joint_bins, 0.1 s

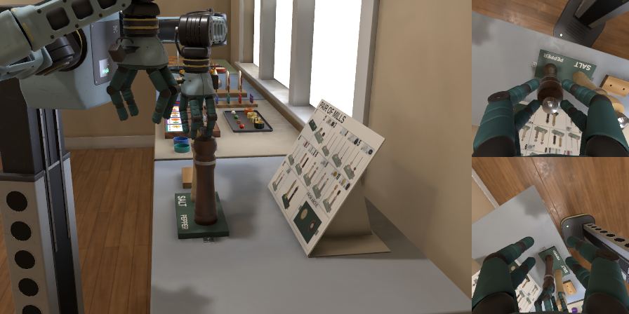R joints 117 95 -90 130 -74 112 51, 314 -361 342, 0 0 -100, -98 21 0, 48, tips 18 -32 131, 19 32 131, -19 32 131, -19 -32 131. L joints 92 -5 -87 87 -88 93 -148, 362 -121 248, 0 0 -100, -50 87 0, 32, tips 19 24 131, 19 -24 131, -19 -24 131, -19 24 131. Torso joints 752. Base. Camera 572 -1211 542, -10 95 -31, 99 11 1

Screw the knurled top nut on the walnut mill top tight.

128 128 128 128 128 127 128 110 128 128 128 128 128 128 128 128 128 128 128 128 127 126 129 124 127 129 170 73 128 128 128 128 128 128 128 128 128 128 128 128 129 128 128 128
